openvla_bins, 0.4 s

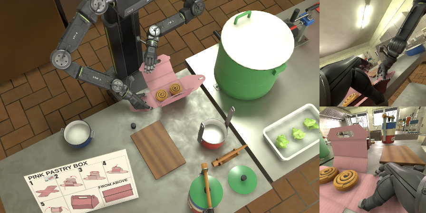R -58 -24 1816, 65 4 76, 43 80 -41, 49, tips 16 -3 103, 13 81 104, 5 37 62, -8 34 55, -17 33 50. L -75 -201 1830, -21 92 33, -9 -36 93, 81, tips 13 11 103, 18 -89 104, 4 -90 106, -10 -90 102, -23 -86 87. Base. Camera 1628, -1 -44 -90

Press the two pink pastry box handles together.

128 128 128 128 128 128 146 127 129 128 128 128 128 128 128 128 128 128 128 128 127 128 142 145 74 160 130 111 255 128 128 128 128 128 128 128 128 128 128 128 128 128 128 128 128 128 128
